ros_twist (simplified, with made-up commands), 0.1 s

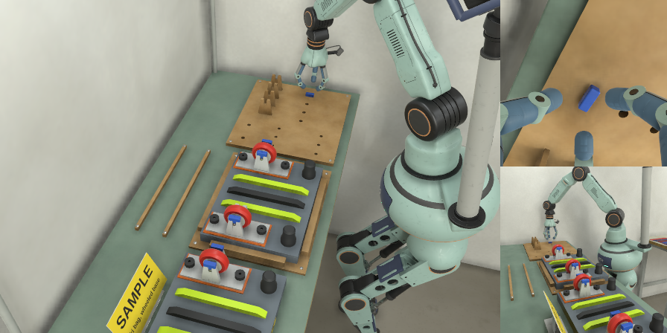R 267 -409 48, 0 0 -100, 21 98 0, 44, tips 0 -29 146, 26 15 146, -26 15 146. Base. Camera 384 1141 1074, 5 -73 -68, -100 -7 1

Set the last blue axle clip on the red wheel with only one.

twist: {linear: {x: 0.000, y: 0.000, z: -0.022}, angular: {x: 0.00, y: 0.00, z: 0.00}}
gripper: {position: 0.044}
thumb: {thumb_x: 0.000, thumb_y: 0.000, thumb_z: 0.000}
index: {index_x: 0.000, index_y: 0.000, index_z: 0.000}
middle: {middle_x: 0.000, middle_y: 0.000, middle_z: 0.000}
cmd_vel: {linear: {x: 0.000, y: 0.000}, angular: {z: 0.00}}
